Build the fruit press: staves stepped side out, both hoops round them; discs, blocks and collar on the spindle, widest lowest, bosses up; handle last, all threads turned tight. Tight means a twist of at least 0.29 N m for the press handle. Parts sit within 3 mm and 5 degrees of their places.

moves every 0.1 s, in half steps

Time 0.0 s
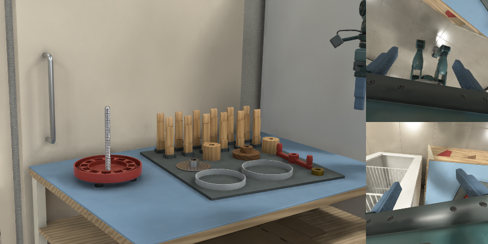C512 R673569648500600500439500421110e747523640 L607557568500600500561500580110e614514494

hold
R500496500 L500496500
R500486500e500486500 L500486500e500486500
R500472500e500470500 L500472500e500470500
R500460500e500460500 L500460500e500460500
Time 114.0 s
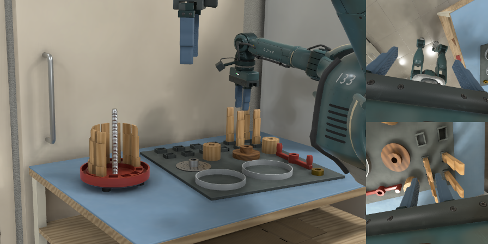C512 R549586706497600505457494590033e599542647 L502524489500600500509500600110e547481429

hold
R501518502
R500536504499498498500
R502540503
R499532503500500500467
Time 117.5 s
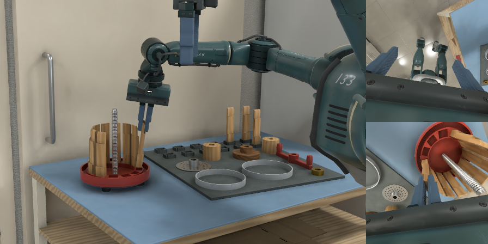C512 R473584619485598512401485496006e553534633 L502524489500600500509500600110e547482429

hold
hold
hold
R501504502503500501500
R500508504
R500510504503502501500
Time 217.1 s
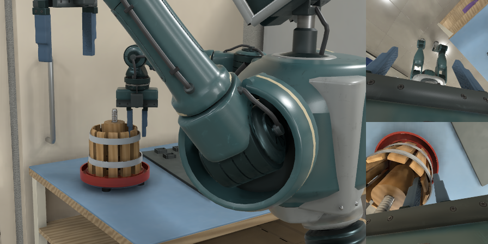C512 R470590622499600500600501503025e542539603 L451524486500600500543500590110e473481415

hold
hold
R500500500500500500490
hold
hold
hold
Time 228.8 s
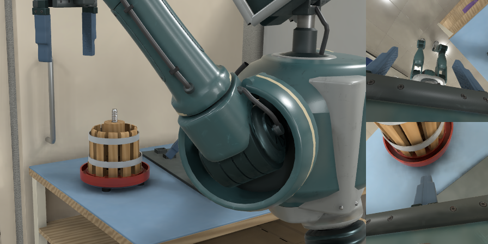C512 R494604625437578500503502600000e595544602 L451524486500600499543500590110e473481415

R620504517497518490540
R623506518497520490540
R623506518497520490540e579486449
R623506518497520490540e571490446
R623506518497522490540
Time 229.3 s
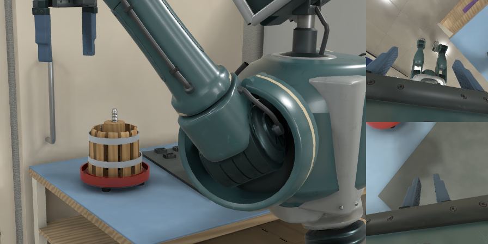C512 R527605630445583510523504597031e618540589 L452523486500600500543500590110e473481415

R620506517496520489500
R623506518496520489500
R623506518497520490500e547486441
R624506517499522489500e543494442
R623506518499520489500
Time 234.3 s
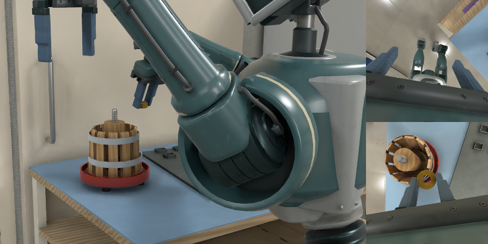C512 R470568623471593523560499580035e557548606 L451524486500600499543500590110e473481415

R441494492
R458500494
R478500498
hold
hold
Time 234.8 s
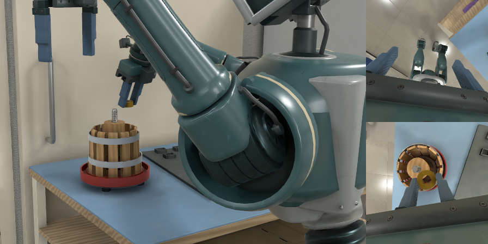C512 R463568622470593523560499580035e547548604 L452524486500600499543500590110e473481415

hold
hold
hold
R478498498
R460500497497500499500
R457504497
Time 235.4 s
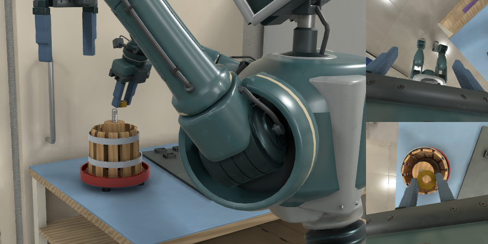C512 R457568622471593522560500580035e543547603 L451524486500600500543500590110e473481415

R469508499499500498500
R486514499
R496520497
R500528500
R500534500
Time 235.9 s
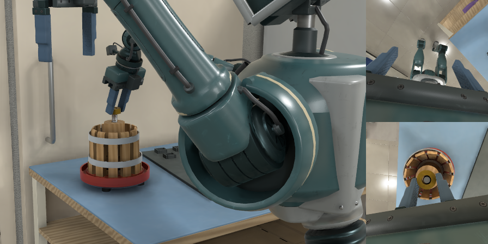C512 R454574622471593521560500580035e539549602 L452524486500600500543500590110e473481415

R500536500
R500530500
R500518500
hold
hold
hold
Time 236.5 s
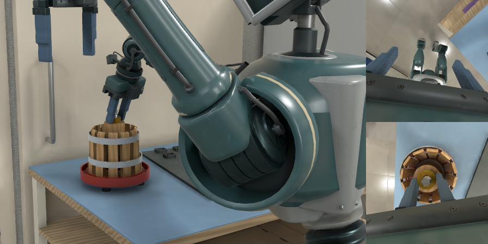C512 R454579621471593521560500580035e541551602 L452524486500600500543500590110e473481415

R500502500500500500510
R500502500500500500508
hold
hold
R504494500
R513476499500502500500
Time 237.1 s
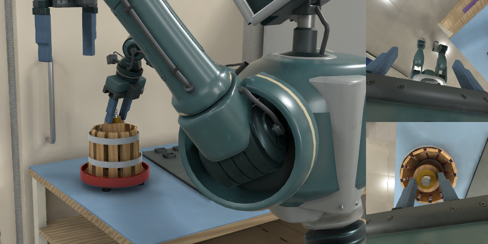C512 R455578621471593521560500580043e541551602 L451524486500600500543500590110e473481415

R541474495500508500500
R580496487500514500500
R609520485500518500500
R619526483500518500500
R624526483500520500511
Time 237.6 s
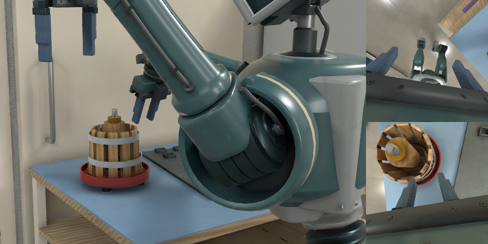C512 R477578618474593526570500572043e562552606 L452524486500600499543500590110e473481415

R624526488500520500500
R621526499498518501500
R621528515497516499500
R617528533499512498500
R614528551499510498500
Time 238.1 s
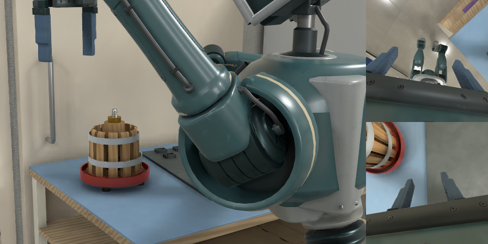C512 R509586621478593530580500560054e596542602 L452524486500600500543500590110e473481415

R608528561500508500500e590446452
R607528564500508500500e577454450
R604526563500506500500e560460452
R605526565500506500500e549466456
R602526564500508500500e537474463
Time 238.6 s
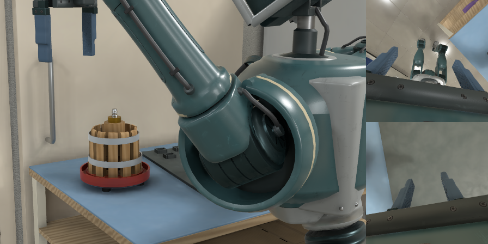C512 R538593638480593531584500554054e616530589 L452524486500600499543500590110e473482415

R603528566500508500500e529482470
R602528564499508498500e525490475
R602526564500508500500e516498484
R605528565500508500500e514504488
R606526566502508499500e509508492
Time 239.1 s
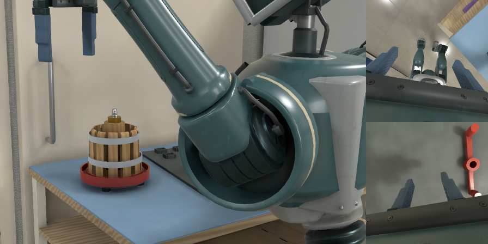C512 R566601656482593532588501547054e622528583 L451523486500600500543500590110e473481415

R599526561502506499500e503514501
R589524556502506499500e498516505
R567524542e493518513
R535530522499502498500e492516511
R510526506
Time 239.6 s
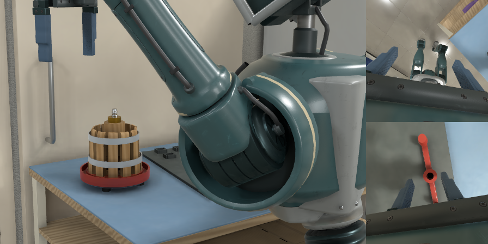C512 R587608669483593533590501543054e621532585 L452524486500600500543500590110e473481415

R501512502502502499500
hold
hold
hold
R503520501500498500500
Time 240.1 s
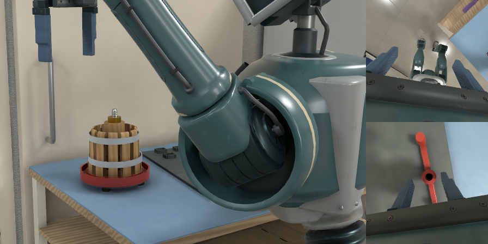C512 R587609669484593534590500543054e621532585 L451524486500600500543500590110e473481415

R505540504
R503542505
R501536502500500500460
R500520500500500500460
R499506498500500500460
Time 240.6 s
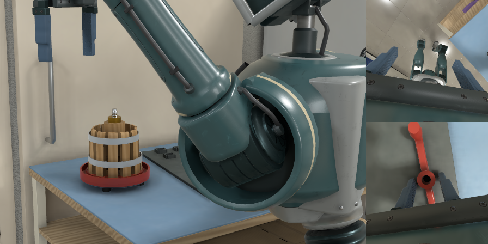C512 R587619669484593534590500544041e619535587 L451524486500600500543500590110e473481415

R500500500500500500460
hold
hold
R500496500
R495476498500498500500
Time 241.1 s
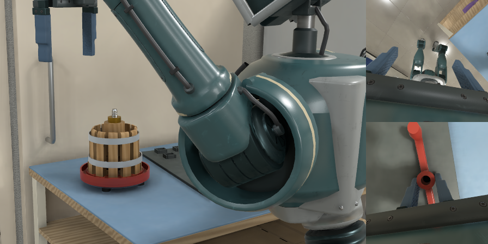C512 R587618669483593533590500544032e619535587 L452524487500600499543500590110e473482415

R481454495500494500500
R445448483500486500500
R406450472500476500500
R386454468500470500500e492498507
R382456465500468500500e486508515
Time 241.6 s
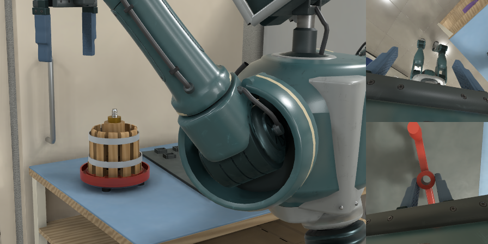C512 R566605663478593530580500560032e619532587 L451524486500600499543500590110e473481415

R382454465501470502500e482510517
R382454465499470503500
R382454465498468501500
R381454464500468500500
R382454465501468502500
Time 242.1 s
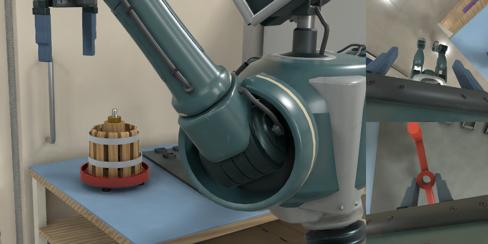C512 R534593653470593522559500581032e610536594 L451524486500600499543501590110e473481415

R384456464501470502500
R384456464500470500500
R381454464500468500500
R382452465501468502500
R384452464501470502500
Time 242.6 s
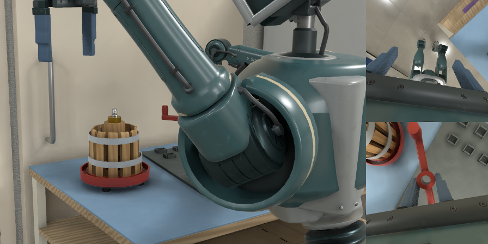C512 R503581644465593512532500595032e590544604 L451524486500600499543501590110e473481415

R384454464500470500500e398512523
R383454463500468500500
R384452464501470502500
R391458465501472502500
R405464466501476502500
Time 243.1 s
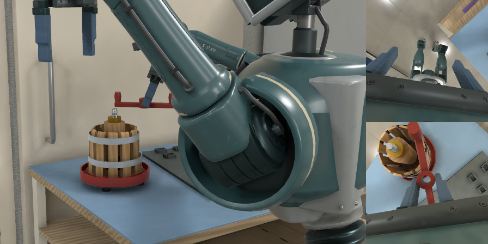C512 R472569634463593501504500600032e560545607 L451524486500600499543501590110e473481415

R424472467501482502500
R447484470501490502500
R465494474
R482498485
hold
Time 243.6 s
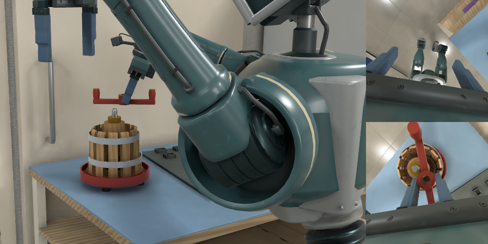C512 R461567627462593499498500600032e547544604 L451524486500600499543500590110e473481415

hold
hold
R488500486
R474502474
R469504469
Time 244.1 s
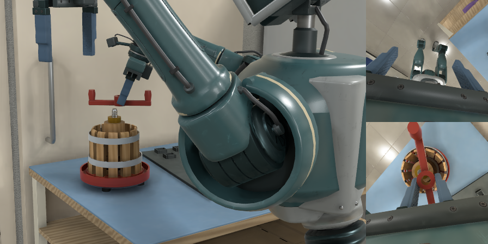C512 R457567624462593499498500600032e545544604 L451524486500600499543500590110e473481415

R475506475
R486510487
R495516496
R502516499
R502516499500504500500
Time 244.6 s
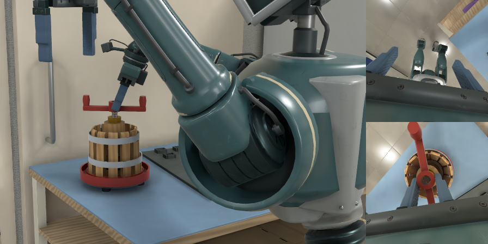C512 R455570622462592499499500600032e543545603 L452524487500600499543500590110e473481415

R499510498500528500500
R498510497501554497500
R498510497501566497500
R498510497502570499500
R498510497500570500500
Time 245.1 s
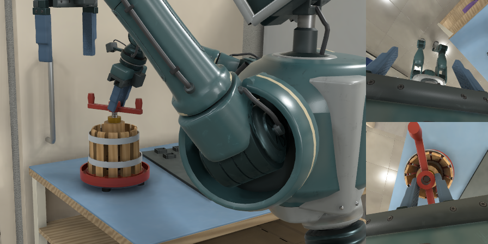C512 R455571621467592519550501586032e543545603 L452524486500600500543500590110e473481415

R498508497499568498500
R498508497499568498500
R498508497499570498500
R498508497499568498500
R498508497499568498500
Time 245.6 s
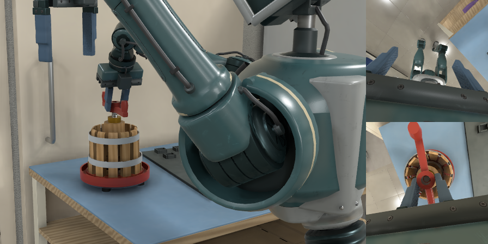C512 R455571621485593534592501539032e535544600 L452524486500600499543500590110e473481415

R498508497499570498500
R498508497499564498500
R499506498499540498500
R499506498499514498500
hold
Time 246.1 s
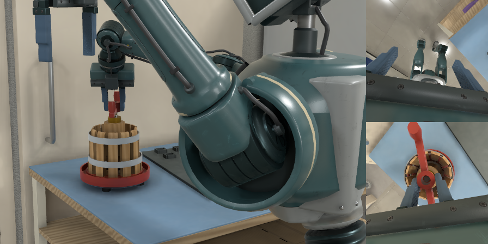C512 R454571621498593537600501502032e526543595 L452524486500600499543500590110e473481415

hold
R499508498499500498510
R499508498499500498508
hold
R502500499
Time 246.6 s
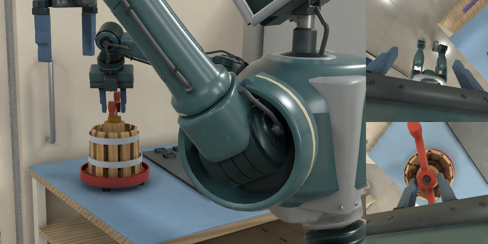C512 R454572621499593537600500502040e526543595 L451524486500600499543500590110e473481415

R502484499
R501458502498502505500
R485452502494500515460
R461472504489498525500
R443492500484494532500
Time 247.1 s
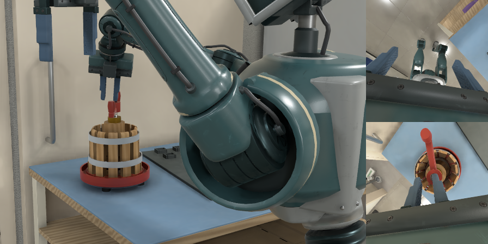C512 R449564621486594531599514502018e526540595 L452523486500600500543500590110e473481415

R447504495484492532500
R467516507488492527500
R489534529
R509540545
R529530552
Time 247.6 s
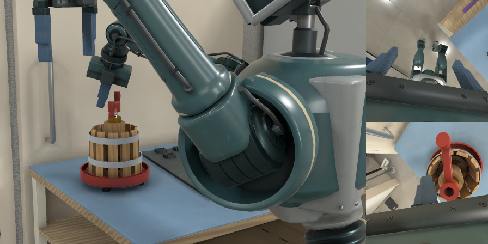C512 R445571628471593524596528505000e528544596 L451524486500600500543500590110e473481415

R554514543500496500500
R578504525503488498500
R585500491505484497500
R581502457506484494500
R547502425505482493500
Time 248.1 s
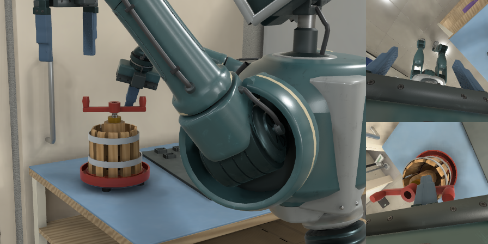C512 R464572626470592524595526517000e548548604 L452523487500600499543500590110e473481415

R505502410503482494500
R465502414503480494500
R434502440506480494500
R417502478506482494500
R412502515504482495500
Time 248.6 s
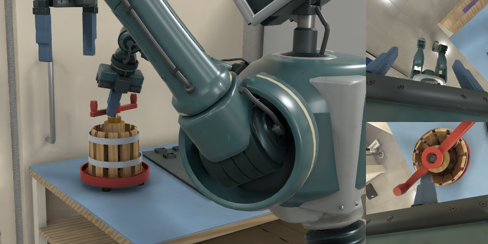C512 R450572612471593524592519535000e538548601 L451524486500600499543500590110e473481415

R432500554504482495500
R464500582505482497500
R506500588505482497500
R547502579507482496500
R573502553508482498500
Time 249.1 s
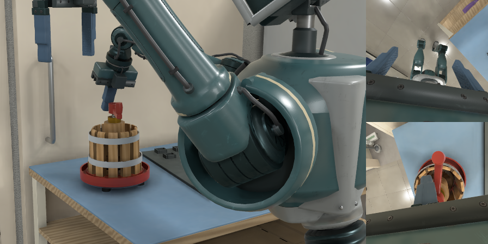C512 R449573631471593523585514551000e532545598 L451524486500600500543500590110e473481415

R592502517507484496500
R583502472504482495500
R560502434504482495500
R524502413504482495500
R484502410506482494500
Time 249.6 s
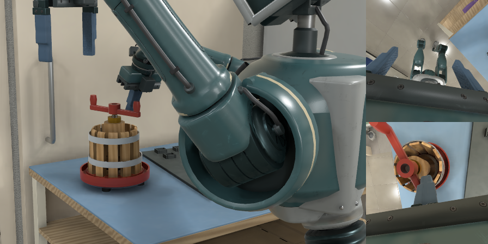C512 R464573619470592524576508565000e551548605 L452523486500600500543500590110e473481415

R446502429505482493500
R418502457503482494500
R412500499504482495500
R422500541505482497500
R452500573505482497500
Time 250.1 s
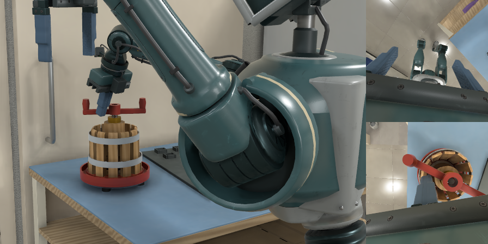C512 R444573617471593523564501577000e532546599 L451524486500600500543500590110e473481415

R487502587507482496500
R526502584507484496500
R563502563505484497500
R585502533505482497500
R588502489507482496500
